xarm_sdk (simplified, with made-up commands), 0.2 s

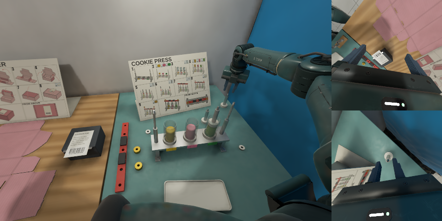R 584 -552 119, 15 -14 -98, -74 -68 -2, 32. L 431 340 296, 0 0 -100, 88 48 0, 110. Base. Head -19 41. Camera 109 -28 511, 71 -24 -66, -33 -95 0
right.set_servo_cartesian([584.2, -551.7, 118.6, -178.9, -11.7, -47.6])
right.set_gripper_position(248)
left.set_servo_cartesian([431.3, 339.6, 295.6, -179.9, 0.1, 118.9])
left.set_gripper_position(850)
base.move(0.0, 0.0, 0.0)
head.move(-19.0, 41.3)

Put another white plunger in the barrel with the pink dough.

right.set_servo_cartesian([585.6, -556.3, 116.6, -180.0, -12.8, -41.9])
left.set_servo_cartesian([431.4, 339.7, 295.5, -179.9, 0.1, 118.9])
base.move(-0.2, 0.3, 0.0)
head.move(-19.2, 41.3)
